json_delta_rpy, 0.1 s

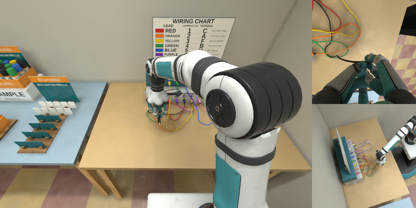R 508 176 1003, -12 -4 -99, -61 79 4, 16, tips 0 25 105, 15 -4 148, 4 11 148, 4 -11 124, 23 10 79. Base. Head 0 45. Camera 23 188 1557, 71 0 -71, 0 -100 0

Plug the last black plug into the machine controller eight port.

{"arm": {"position": {"x": 0.5, "y": 1.1, "z": 2.1}, "rotation": {"roll": 0.0, "pitch": 0.0, "yaw": -4.8}, "grip": 0.13}}
